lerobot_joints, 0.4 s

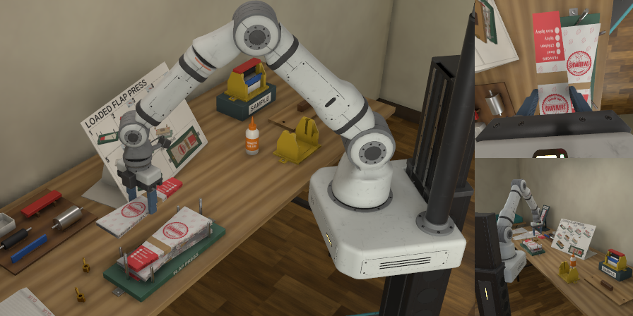R joints 7 38 99 0 43 132, 612 -68 940, 0 0 -100, -67 75 0, 60. Torso joints 547. Base. Camera 587 1209 1943, -14 -81 -57, -99 17 0
{"j1.pos": 6.9, "j2.pos": 38.0, "j3.pos": 99.0, "j4.pos": -0.3, "j5.pos": 43.0, "j6.pos": 131.6, "grip.pos": 55, "t1.pos": 546.7, "forward.pos": 0.0, "left.pos": 0.0, "turn_left.pos": 0.0}

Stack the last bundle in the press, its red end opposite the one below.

{"j1.pos": 6.3, "j2.pos": 37.6, "j3.pos": 100.4, "j4.pos": -0.3, "j5.pos": 42.1, "j6.pos": 132.1, "grip.pos": 52, "t1.pos": 546.7, "forward.pos": 0.1, "left.pos": 0.0, "turn_left.pos": 0.0}
